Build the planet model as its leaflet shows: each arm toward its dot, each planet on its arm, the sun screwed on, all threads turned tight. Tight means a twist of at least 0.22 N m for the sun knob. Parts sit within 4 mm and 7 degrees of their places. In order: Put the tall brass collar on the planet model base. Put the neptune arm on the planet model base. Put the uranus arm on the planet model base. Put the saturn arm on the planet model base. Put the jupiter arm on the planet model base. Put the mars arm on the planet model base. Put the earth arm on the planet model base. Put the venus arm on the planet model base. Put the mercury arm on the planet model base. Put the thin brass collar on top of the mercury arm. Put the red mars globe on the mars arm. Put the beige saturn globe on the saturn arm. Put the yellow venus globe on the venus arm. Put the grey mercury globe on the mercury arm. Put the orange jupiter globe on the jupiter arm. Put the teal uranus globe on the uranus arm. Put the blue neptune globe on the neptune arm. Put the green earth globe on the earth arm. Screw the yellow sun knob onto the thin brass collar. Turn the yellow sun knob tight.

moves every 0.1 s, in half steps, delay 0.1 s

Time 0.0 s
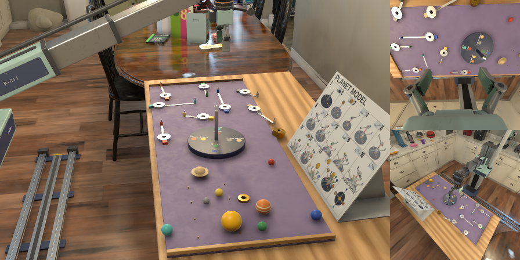C528 R521628641500600500514500401096e498579633

hold
R511514497499502497500
R530536490499504493500
R551564484499508488500
R566584476500510487464
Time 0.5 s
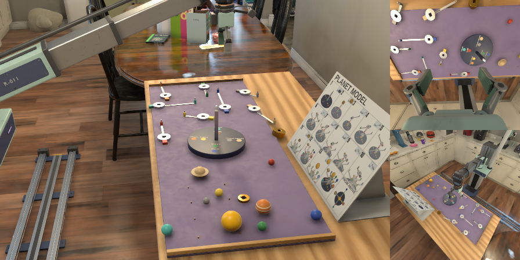C528 R523631640502600500513499401096e499581633

R575594473499512484500
R580598471498512483500
R582600472498514483500
R583602471496514482500
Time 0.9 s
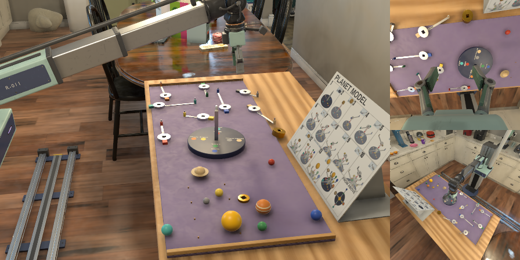C528 R536647636511599498506498400063e505594630

R580602471497514480500
R580600471497512480500
R580600471497512480500
R580600471496512482500
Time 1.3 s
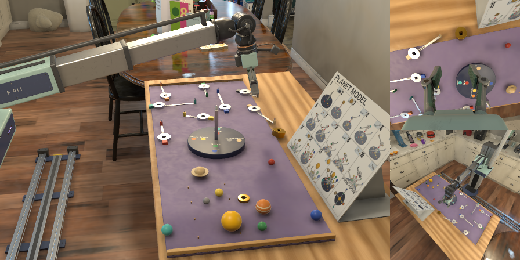C528 R549664631521598495498496400060e513610627

R580602471496512482500
R580600471496512482500
R575594473496510482500
R566584476495510484500
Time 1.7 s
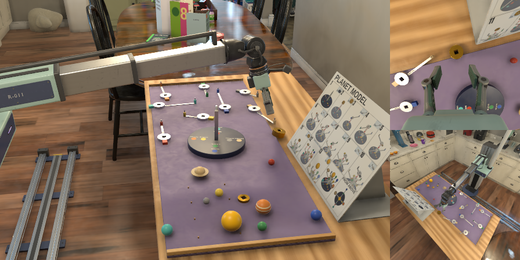C528 R563681626530595491490494401060e521627625

R548560482496506487500
R527532491497504492500
hold
hold
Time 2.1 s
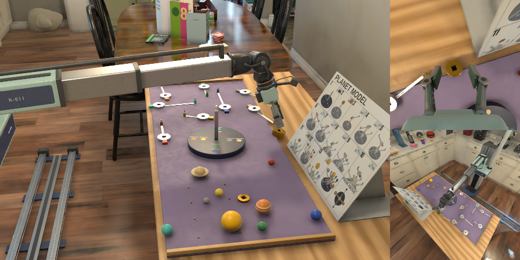C528 R571691623536593488486492401060e526638624

R500500500
hold
R500506500
R501528498502500501500
R501548498502500501492
R501552498
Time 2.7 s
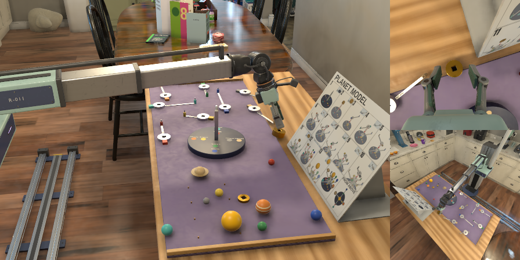C528 R571692623536592488486493401060e526640624

R500542500
R498526499
R500512500
hold
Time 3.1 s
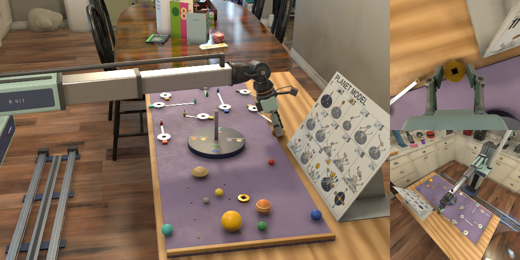C528 R571699623536593488486493401052e526646623

R500500500500500500494
hold
R500500500500500500460
R500500500500500500460
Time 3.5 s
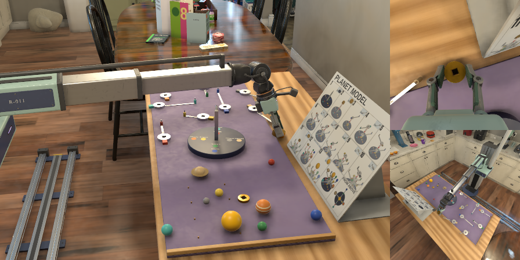C528 R571700623536593488486493401046e526647624

R500500500500500500490
R500500500500500500490
R500500500500500500490
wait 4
R496466498
R488434496501502498500
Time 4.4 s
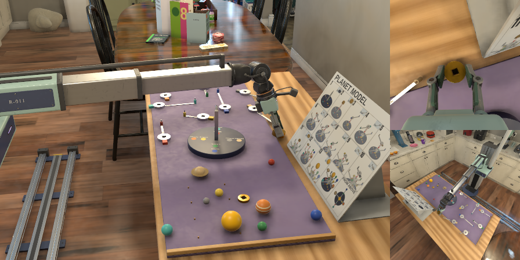C528 R571700623536593488486493401045e526647624

R462404487501506494500
R430400480502510492500
R404406473501514489500
R389412467502516487500
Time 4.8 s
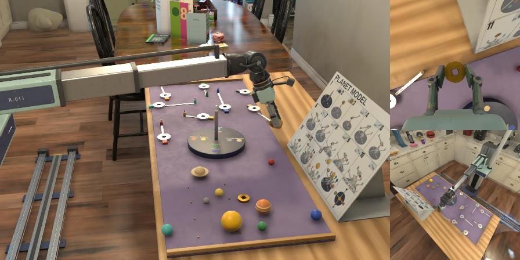C528 R566687621538592488483494402045e520636622

R385418466500516487500
R383420465500516487500
R382420466499516488500
R382420466499516488500
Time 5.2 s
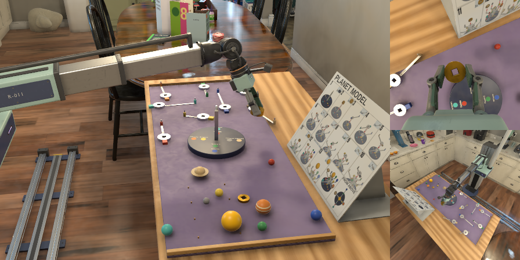C528 R547673616543589485474496404045e498625618

R381424466499518488500
R381434466497518487500
R387458467499516488500
R401484469498514490500
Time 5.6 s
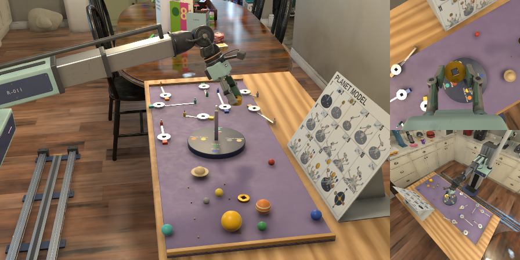C528 R527660610548586480464498407045e476616615

R432498479499510493500
hold
hold
hold
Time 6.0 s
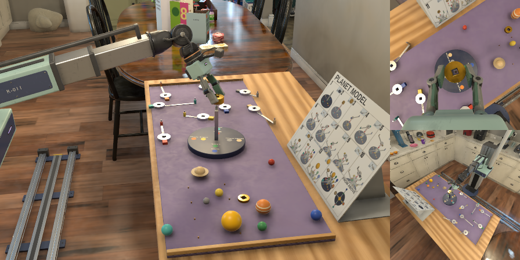C528 R514659606550583476458500409045e461616613

hold
R500512500
R500526500
R500536500
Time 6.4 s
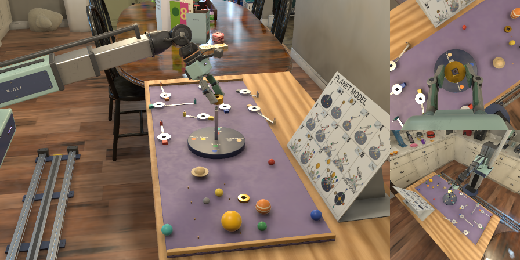C528 R514659606550583476458499409045e461616613

R498536499
R498534499500498500500
R498536499
R500552500
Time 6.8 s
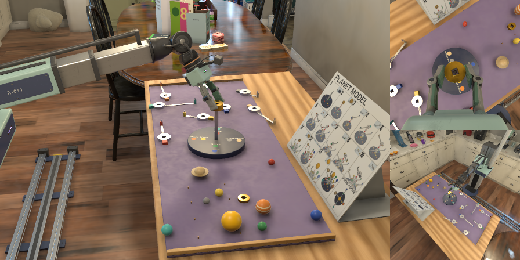C528 R514665606550583476458499409045e461621613

R499570502
R500586500
R500592500
R500594500
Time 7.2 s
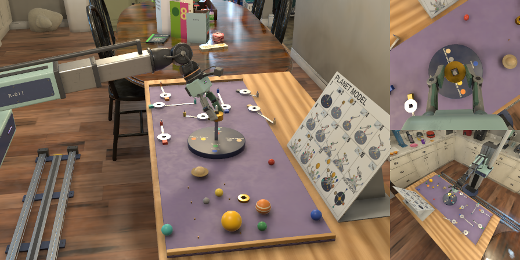C528 R514676606550583476459499409045e461631613

R499590502
R499572502
R500548500500500500500
R498524499
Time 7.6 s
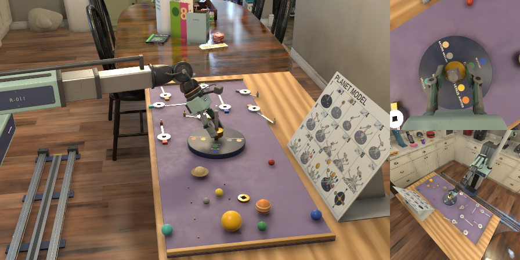C528 R514691606551583476459499409045e461644613

hold
hold
R500502500500500500515
hold
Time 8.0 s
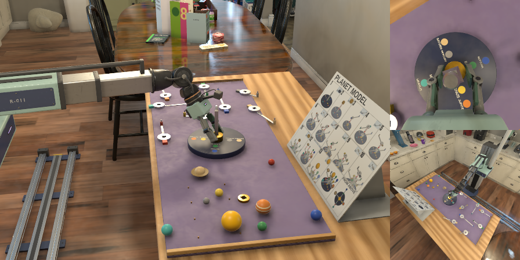C528 R514694606551583476459499409045e461646613

hold
hold
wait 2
R500466500
R500432500
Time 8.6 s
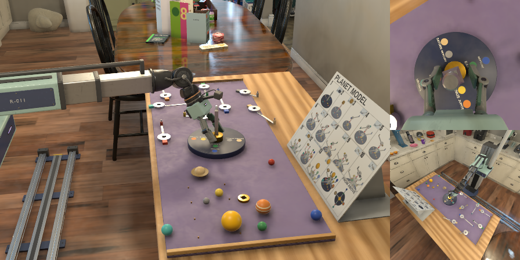C528 R514694606551583476459499409060e461647613

R500392504500502500500
R502374510500504500500
R503362520500508500500
R505366530499512502500
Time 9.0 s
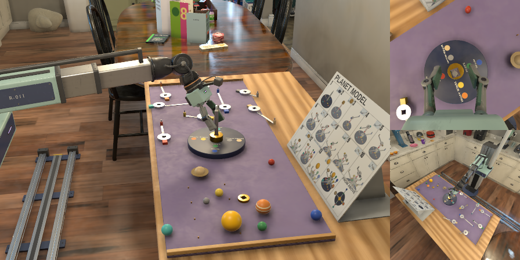C528 R514680607551583476458500409060e461634613

R509396556501524503500
R516438582501534503500
R519488607503544504500
R521528617503548504503
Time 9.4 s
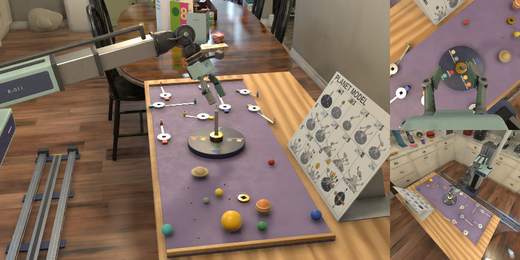C528 R515661615546584471448499415060e465618623

R519552620503550504500
R519562620503550504500
R518562622504550502500
R519562620505550503500
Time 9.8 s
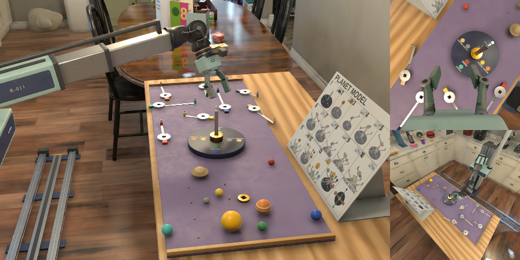C528 R518667634535585461426499433063e476622646

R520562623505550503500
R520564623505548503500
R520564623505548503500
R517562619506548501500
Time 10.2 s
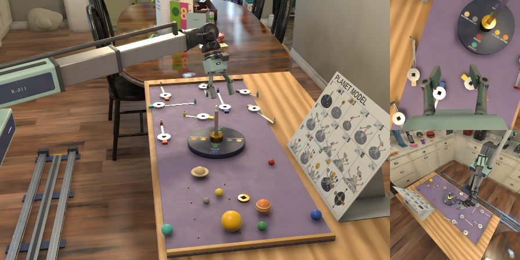C528 R522678655522586455410500457063e488630668

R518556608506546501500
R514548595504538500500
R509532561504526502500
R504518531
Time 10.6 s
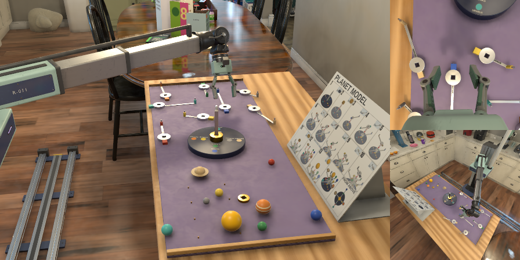C528 R525687674509588453402500482063e499638687

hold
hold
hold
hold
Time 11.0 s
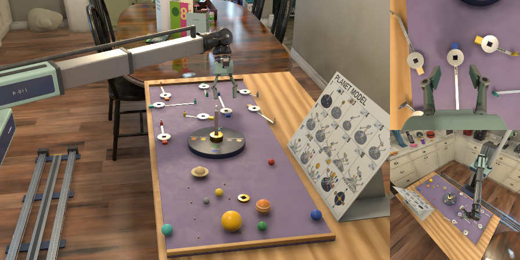C528 R525690678505588453401500488063e501640691

hold
R501498494
R503498468
R507498438
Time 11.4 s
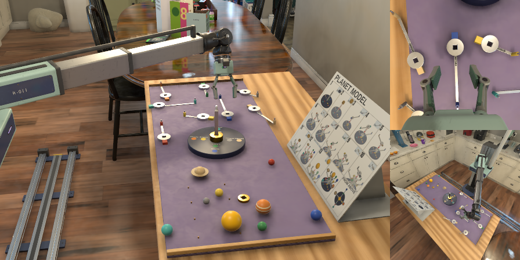C528 R525690678506588454401500488063e501640690

R508500414
R510500411
R506500436
R504500466
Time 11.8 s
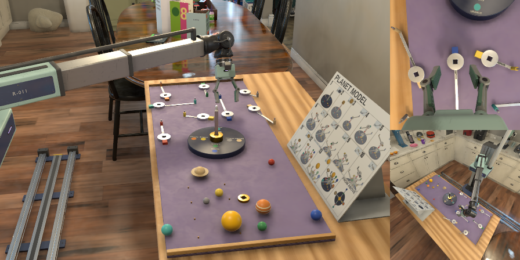C528 R527689666506588454401500488063e502640679

hold
hold
hold
R500528500
R500552500500500500491
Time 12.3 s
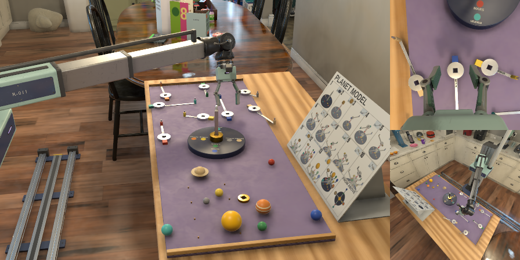C528 R527689661506588454401500488063e502640676

R500562500
R500550500
hold
R500512500
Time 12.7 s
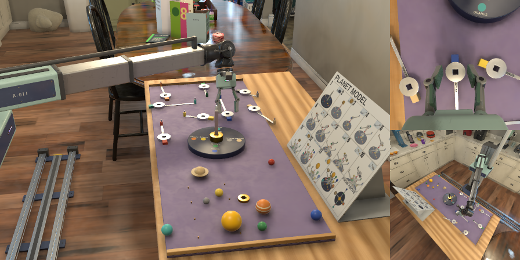C528 R527698661505588454401500488054e502647676

hold
R500502500500500500494
hold
R500500500500500500460
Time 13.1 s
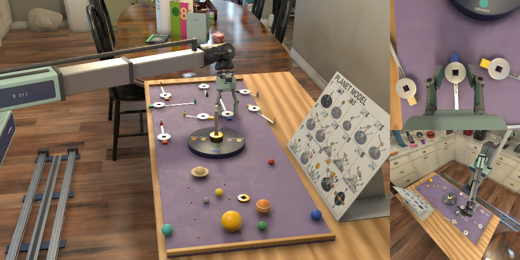C528 R527699661506588454401500488048e502648676

R500500500500500500460
R500500500500500500490
R500500500500500500490
R500500500500500500490
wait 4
R499468497500496500500
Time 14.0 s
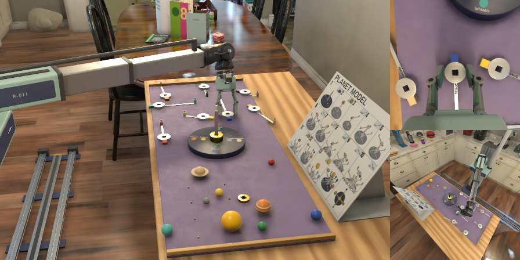C528 R527699661506588454401500488047e502648676

R498438495500490500500
R497428485500476500500
R495442475500464500500
R496462469500454500500
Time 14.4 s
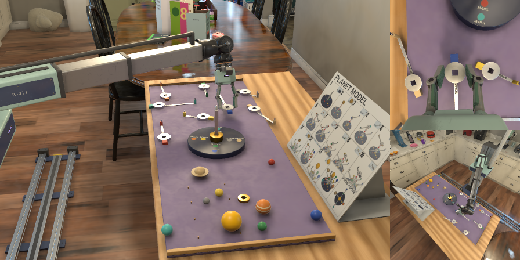C528 R527691660509588454402500480047e501642674

R495470466500452500500
R494472468499450497500
R495476466499450497500
R495474466499450497500
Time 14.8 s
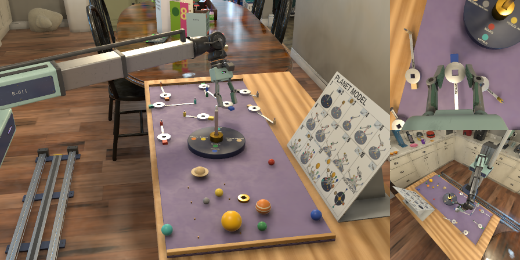C528 R526686655522588459412500453047e493637667

R493474465500450500500
R492474467500452500500
R494474468500452500500
R493474470500450500500
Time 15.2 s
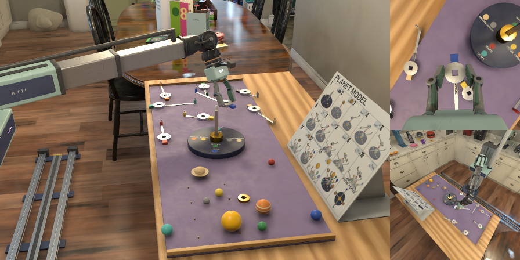C528 R525681649533588466429500430047e485633658

R494474468500450500500
R492474467500450500500
R492474467500450500500
R494474468500450500500
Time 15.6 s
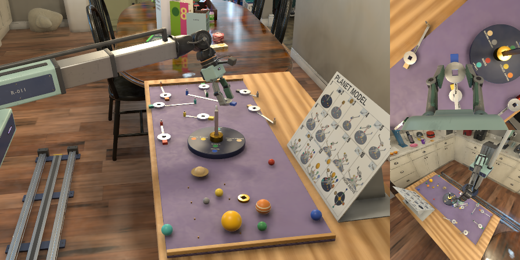C528 R524677644541588477452500412047e478629647

R494474468500450500500
R494474468500452500500
R491474469500452500500
R492474467500452500500
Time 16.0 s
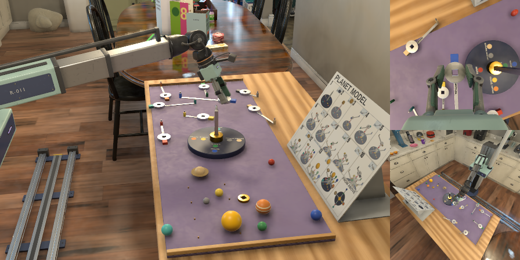C528 R523673638546588490479500402047e474626636

R491474469500450500500
R492474467500450500500
R491476469500450500500
R492474467500450500500
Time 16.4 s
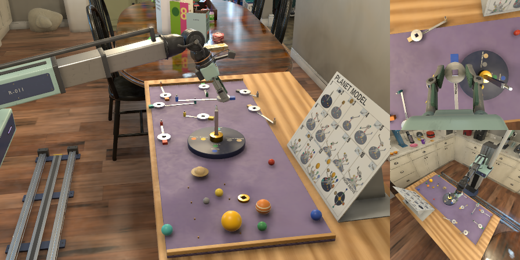C528 R521668633547588504508500400047e471622624

R492474467500450500500
R492474467500450500500
R491474469500450500500
R491476469500450500500
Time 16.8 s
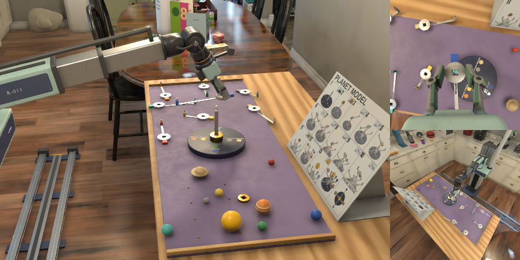C528 R520664627544588517536500407047e471618613

R491474469500450500500
R491474466500450500500
R491474466500450500500
R491476466500450500500
